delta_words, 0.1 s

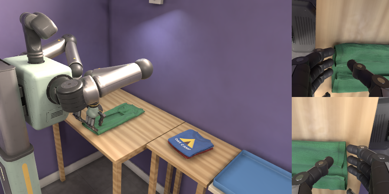R -242 727 1104, 5 99 13, -63 14 -76, 25, tips 0 -22 145, 23 21 147, 0 21 147, -23 21 147. L -335 728 1188, 12 99 7, 64 -14 76, 25, tips 0 22 145, 23 -20 147, 0 -21 147, -23 -20 147. Base. Camera 788, 3 43 90, 100 -6 0

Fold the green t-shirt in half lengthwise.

R down 15 away 3 ccw 1 open 1t500499500i500500500m500501500r500500500 L right 1 down 14 near 1 tipaway 1 open 1t500501500i500499500m500500500r500499500 B500500500
